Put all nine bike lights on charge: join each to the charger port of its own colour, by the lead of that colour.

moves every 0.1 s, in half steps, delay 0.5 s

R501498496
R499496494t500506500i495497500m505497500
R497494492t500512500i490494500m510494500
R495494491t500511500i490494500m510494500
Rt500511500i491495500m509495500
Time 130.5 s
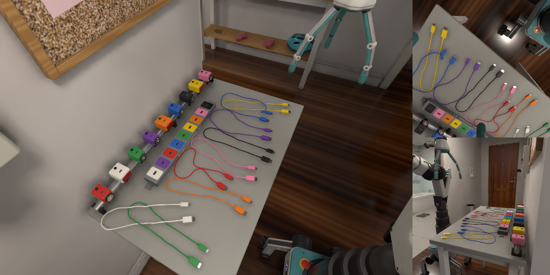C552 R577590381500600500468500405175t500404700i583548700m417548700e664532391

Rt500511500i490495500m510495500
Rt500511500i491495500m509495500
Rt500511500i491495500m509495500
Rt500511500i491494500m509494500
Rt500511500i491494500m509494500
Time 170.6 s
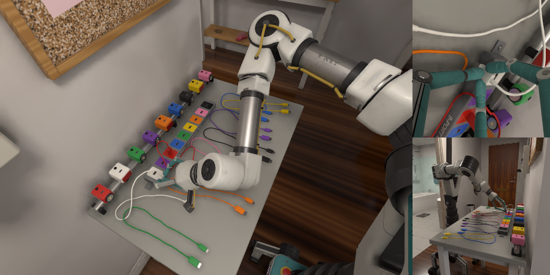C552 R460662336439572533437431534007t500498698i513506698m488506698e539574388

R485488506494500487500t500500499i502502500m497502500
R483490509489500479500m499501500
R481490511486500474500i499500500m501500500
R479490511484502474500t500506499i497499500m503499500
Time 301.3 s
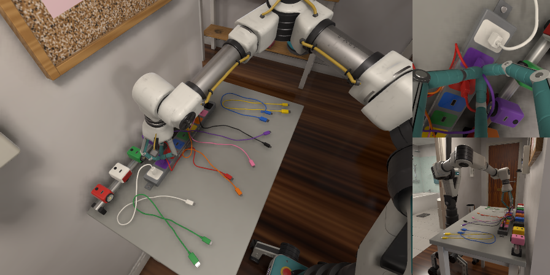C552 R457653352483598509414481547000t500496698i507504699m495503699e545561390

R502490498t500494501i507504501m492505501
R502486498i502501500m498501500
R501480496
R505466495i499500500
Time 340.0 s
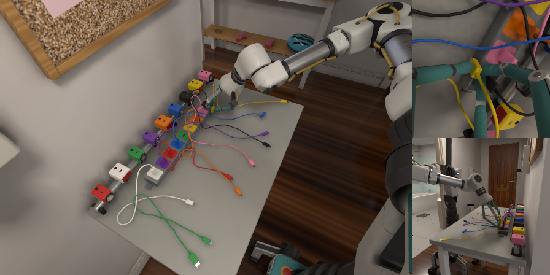C552 R500658414456586524424450541005t500482699i506502699m497501699e622578405

R428460422489500479500t500512496i484492493m516492492e373444515
R403486443489500479500i483491492m518491491
R393514475489500481500t500513496i481491492m519490491
R395534499491500483500t500514496i480490491m520489490
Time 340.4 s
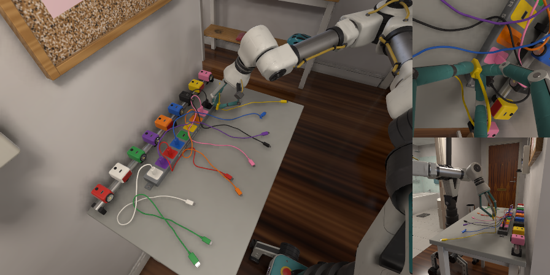C552 R504644404463591520420458544005t500482699i505502699m497501699e621575405

R417544514t500515495i479489490m522488489
R442544517497500496500t500516494i478489489m523488488
R469530513t500517494i476488488m524487487
Rt500518493i475487487m525486486
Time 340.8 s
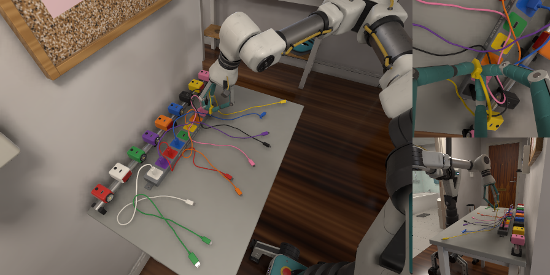C552 R495637390474596514416471546004t500483698i505501699m497501699e601566407

Rt500519493i474486486m527485485
R500498498t500520493i473485486m528485485
Rt500521492i471485484m529484483
Rt500522492i470484484m530483483
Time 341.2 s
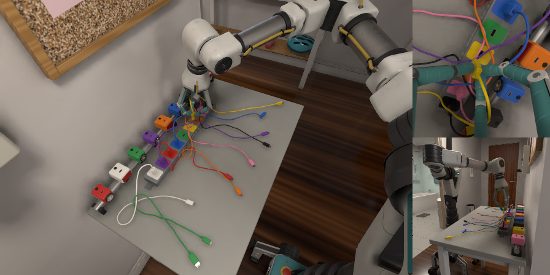C552 R480644391482598510414480547003t500484698i505501699m497501699e582565406

R498498498t500523492i469483483m531482482
R496498501t500524491i468483482m532482481
R492504501502502502500t500525490i467482480m534481479
R490512499504504501500t500526490i466481480m535480479
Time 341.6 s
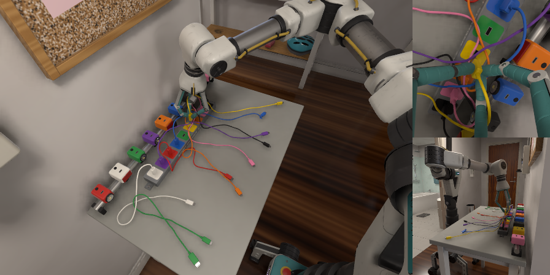C552 R479646392482598510414479547003t500484698i505501699m498501699e581566406

R492520497506504501500t500527489i464481478m536480477e492504499
R495524495506504501500i463480478m537479477e492506499
R499524494507504503500t500528488i462479476m538478475e492508499
R501526492507504503500
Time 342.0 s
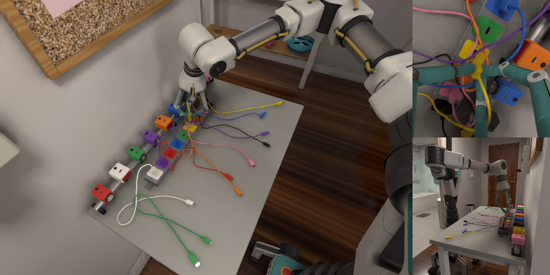C552 R478646392482598510414479547002t500485698i505501699m498501699e581566406

R501522492506504501500
R501516492504502501500
R501510494
R502508498
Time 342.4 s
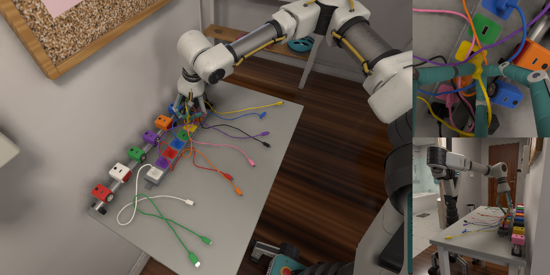C552 R476650393481597514416477548002t500485697i504501698m498501699e579567405

R500506500
R500504502
R500504500
R502506500
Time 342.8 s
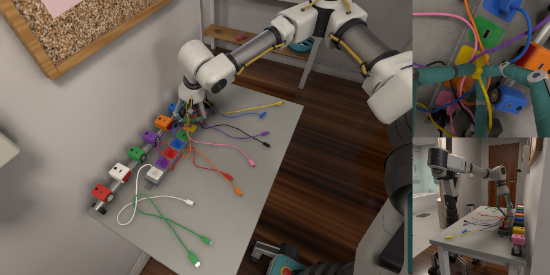C552 R476653392480597517417474549002t500485697i504501698m498501699e578568405

R500506498
R502506498
hold
R502504498
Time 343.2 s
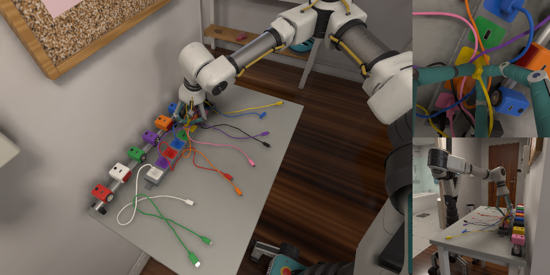C552 R476655392480596517417474549002t500485697i504501698m498501699e578569405

hold
hold
R503504495t500536484i453474467m547472466
R503506495t500538482i451472464m549471463
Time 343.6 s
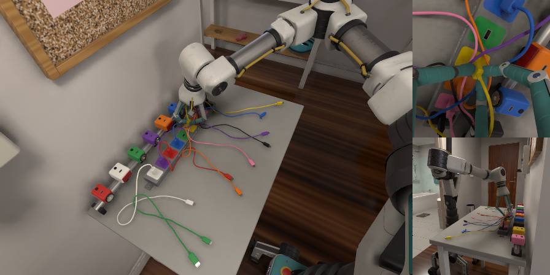C552 R476655392480596517417474549002t500486697i504502699m498502699e578569405

R505512495m549471462
R507518495
R509522495
R509528495m549470462
R509530495i451471463
R509530495
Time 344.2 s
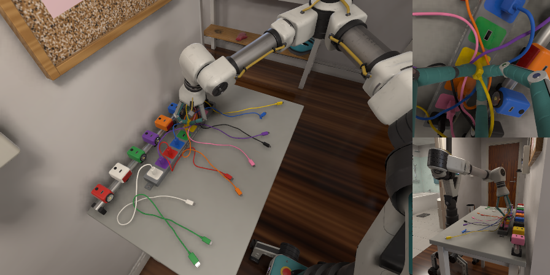C552 R477655392480596517417474549001t500487696i504502698m498502699e578569405

hold
hold
hold
hold
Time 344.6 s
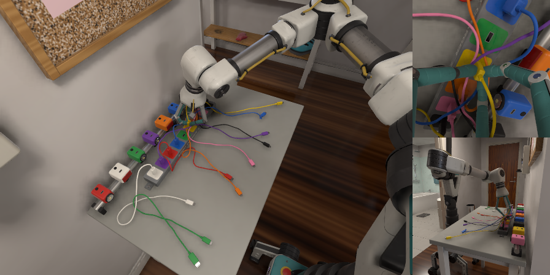C552 R477657392479596518417473549001t500489695i504503699m499503699e578570405

R500506498t500533485i451470464m548469463
R494498501t500524491i463477476m536476475
R494494501t500507500i489492493m509492493
Rt500495504i508504500m489504500
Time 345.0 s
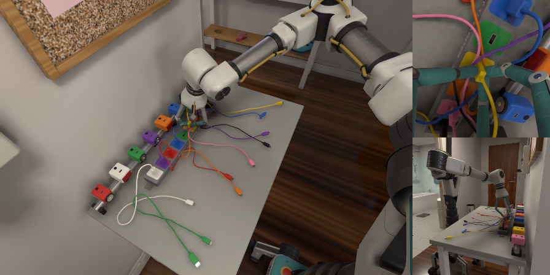C552 R477658392479596518417473549001t500490694i504504699m499504699e578571406

Rt500494504i511506501m485506501
R498496498502502500500t500495503m485506501
R500488498t500497502m488504501
R501478496m492503501
R503466495i501500500m494502501e510482501
